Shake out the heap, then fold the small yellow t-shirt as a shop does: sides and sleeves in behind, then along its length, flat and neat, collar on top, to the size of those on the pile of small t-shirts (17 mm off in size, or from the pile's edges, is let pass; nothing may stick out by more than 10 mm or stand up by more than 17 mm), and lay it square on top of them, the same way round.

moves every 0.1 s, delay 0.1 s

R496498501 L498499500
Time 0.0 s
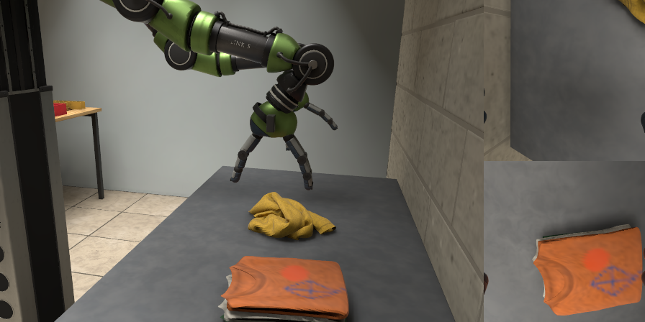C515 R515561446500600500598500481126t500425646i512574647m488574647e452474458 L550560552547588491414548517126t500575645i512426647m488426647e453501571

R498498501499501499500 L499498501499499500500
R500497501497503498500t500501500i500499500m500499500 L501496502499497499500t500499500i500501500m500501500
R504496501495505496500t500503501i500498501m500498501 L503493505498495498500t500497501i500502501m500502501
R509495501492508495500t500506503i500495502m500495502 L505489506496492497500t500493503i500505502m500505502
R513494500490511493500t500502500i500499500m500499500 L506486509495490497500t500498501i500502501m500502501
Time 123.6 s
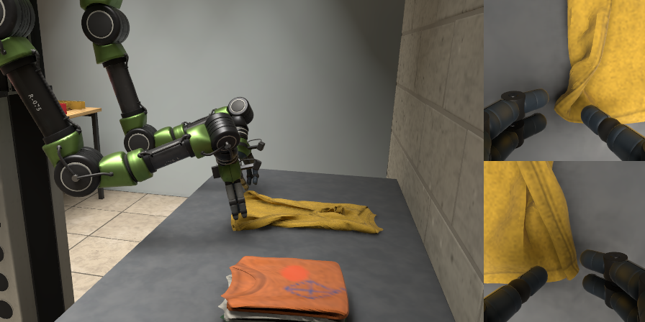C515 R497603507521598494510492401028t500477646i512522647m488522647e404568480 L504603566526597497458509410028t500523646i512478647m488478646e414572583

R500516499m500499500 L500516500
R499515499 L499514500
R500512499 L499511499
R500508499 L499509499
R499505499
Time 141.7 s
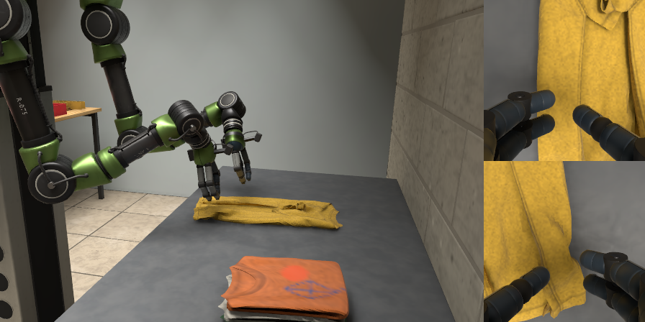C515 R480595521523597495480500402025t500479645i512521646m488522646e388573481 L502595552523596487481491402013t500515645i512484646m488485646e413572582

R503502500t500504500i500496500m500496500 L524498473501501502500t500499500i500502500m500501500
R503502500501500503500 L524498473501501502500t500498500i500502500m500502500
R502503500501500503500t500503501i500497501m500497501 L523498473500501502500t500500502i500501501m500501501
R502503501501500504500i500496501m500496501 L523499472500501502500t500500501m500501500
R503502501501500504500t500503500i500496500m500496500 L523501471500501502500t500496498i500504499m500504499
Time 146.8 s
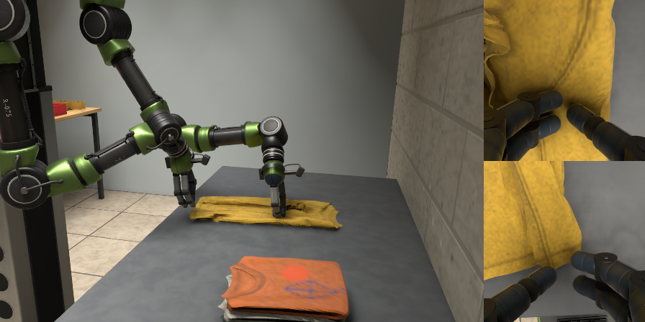C515 R462602523519598496480500402013t500484645i512515646m488515646e373575476 L525611522512599489480491402004t500511646i512490647m488490646e439561570

R507487493499500496500
R510488492t500496500i500503500m500503500
R513489491499500496500
R514489490t500497500i500503500m500503500
R515491490499500496500
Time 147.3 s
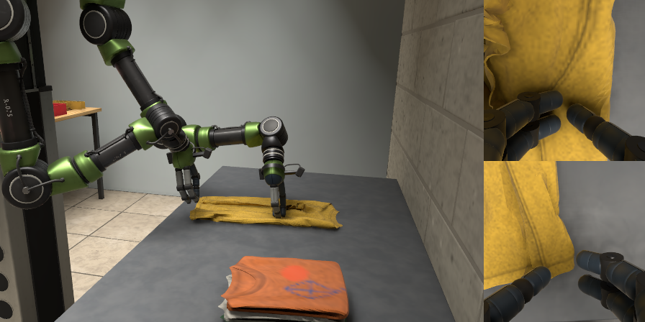C515 R466597520523597495480500402022t500480645i512519646m488519646e374575477 L525611522512599489480491402004t500511646i512490647m488490646e439561570

R514492491
R512495492499500497500
R510496494
hold
R503498498
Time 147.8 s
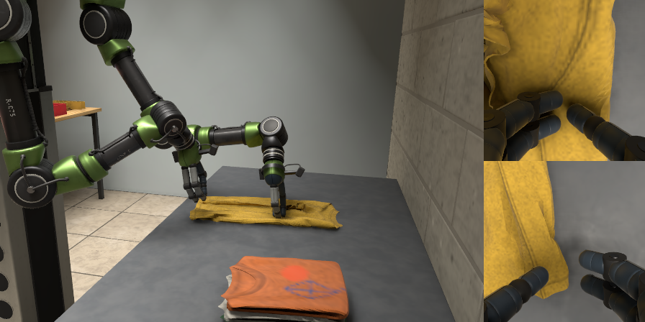C515 R471595517527596494480500402025t500478645i512521646m488521646e377575478 L525611522512599489480491402004t500511646i512490647m488490646e439561570

hold
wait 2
L500496500
L500493500
L502488501
L503484501
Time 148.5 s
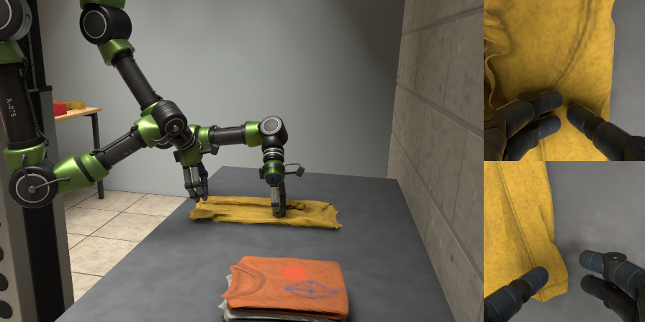C515 R472594516527596494480500402026t500478645i512521646m488521646e378575478 L526610522512599489480491402004t500511646i512490647m488490646e439561570

L506483502
L508485502
L512491503502500500500
L514497504503500500500
L518500505505499499500
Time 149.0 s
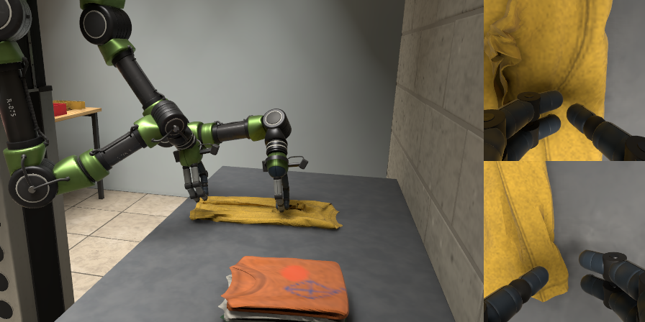C515 R472594516527596494480500402026t500478645i512521646m488521646e378575478 L528605523512599489480492402004t500511646i512490647m488490646e442559569

L520503506505499499500
L520504507505499499500
L518504509505499499500
L514504512
L510504515
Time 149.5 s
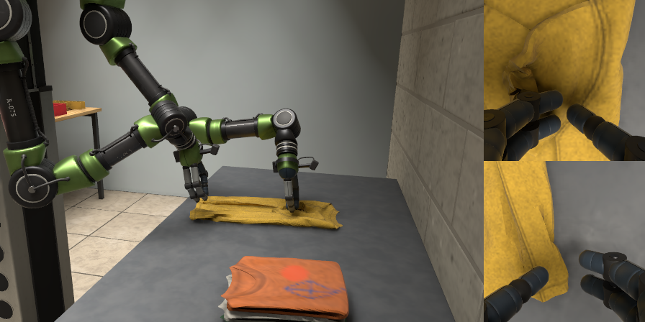C515 R472594516527596494480500402026t500478645i512521646m488521646e378575478 L536606525513599495481498402004t500511646i512490647m488490646e448554568

L508503518501500499500
L506503519
L506503520
L506503521
L506502521
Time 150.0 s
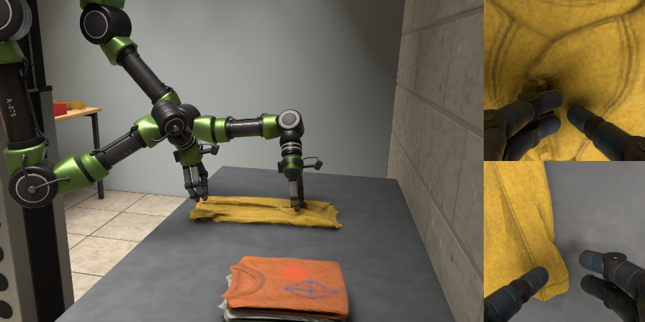C515 R472594516527596494480500402026t500478645i512521646m488521646e378575478 L540608533514599497481500402004t500511646i512490647m488490646e451553570

L505502521
L505501522
L504501522t500501500i500499500m500499500
L503499518500500499500t500502500
L502496514500500498500t500503499i500497500m500497500
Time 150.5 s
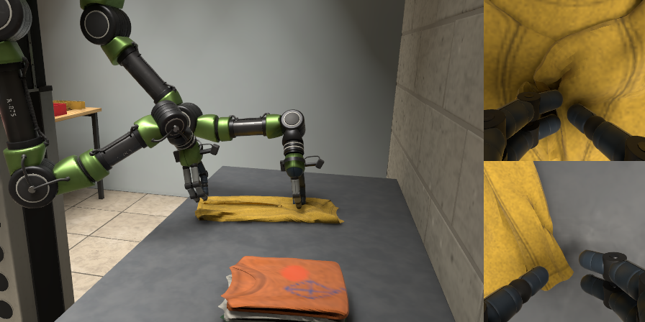C515 R472594516527596494480500402026t500478645i512521646m488521646e378575478 L542609540514599497481500402004t500511646i512490647m488490646e452552573

L501489508500500497500t500503499
L500482505499500496500t500503500i500496500m500496500
L500477503499500495500
L499476502499500495500t500504500i500495500m500495500
L498478501499499495500t500504500
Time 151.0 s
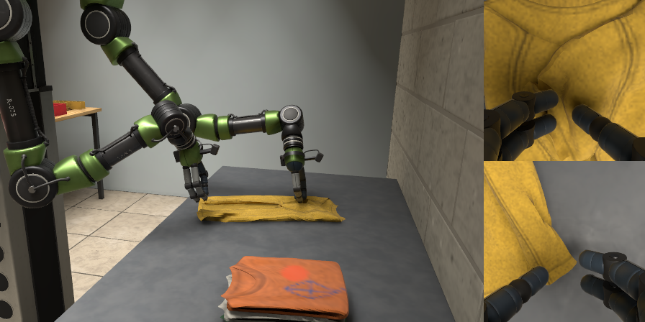C515 R472594516527596494480500402026t500478645i512521646m488521646e378575478 L543605544518598496481500402012t500515645i512486646m488486646e451554575

L498481501499499494500t500504500i500496500m500496500
L497484500499499494500t500504500i500496500m500495500
L496485500499499494500t500504500i500496500
L496486500499498494500t500505500i500495500m500495500
L495488500499498494500i500496500m500496500
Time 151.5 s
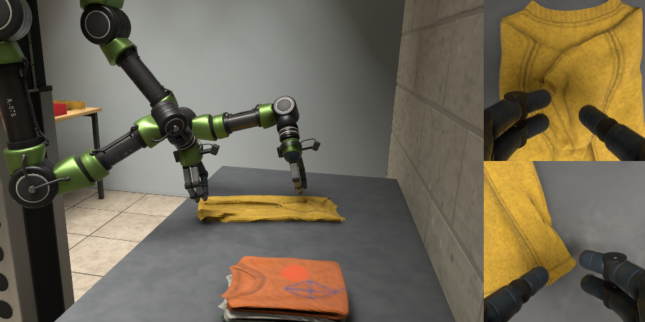C515 R472594516527596494480500402026t500478645i512521646m488521646e378575478 L543597544526597495482500402025t500522645i512480647m488480646e447556576

L495490500499498494500t500505500i500495500m500495500
L496491500499499495500i500496500m500496500
L496494500500499496500t500503500i500496500m500496500
L497495500t500502500m500498500
L498497500500500498500
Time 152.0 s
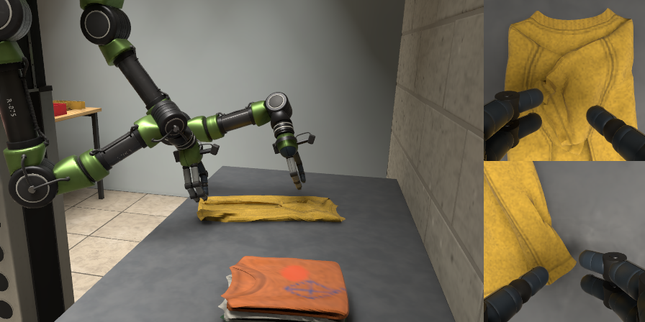C515 R472594516527596494480500402026t500478645i512521646m488521646e378575478 L542594544533594495484500401037t500528645i512473647m488473646e443559576

hold
hold
hold
R499500503500499500500
R498501506499498501500
R498503511497497502500t500503499i500498499m500498499
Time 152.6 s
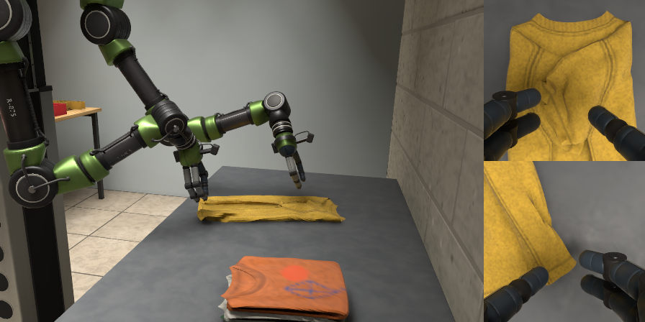C515 R472594517527596494481500402026t500478645i512521646m488521646e378575478 L541593544534594495484500401040t500529645i512472647m488473647e442560576

R497506515496496503500t500499500i500501500m500501500
R497508519495495504500t500502500i500498500m500498500
R497510520494495505500t500501501i500499501m500499501
R497512519494494505500t500502500i500499500m500499500
R497513516494494505500t500501500i500499500m500499500
